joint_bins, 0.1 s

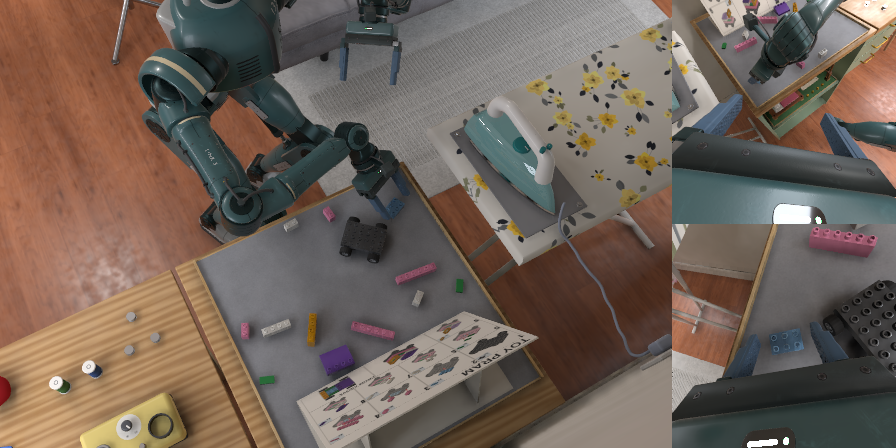R joints 82 32 -90 107 -138 83 84, 553 -109 42, 65 -8 -76, -11 -99 1, 70. L joints 56 35 -27 134 -99 89 -4, 375 57 215, 33 -70 -63, -94 -22 -25, 110. Torso joints 237. Base. Camera 779 -800 1391, -21 38 -90, 86 51 1

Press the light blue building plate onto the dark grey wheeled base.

127 128 127 127 126 127 129 163 128 128 128 128 128 128 128 255 128 128 128 128
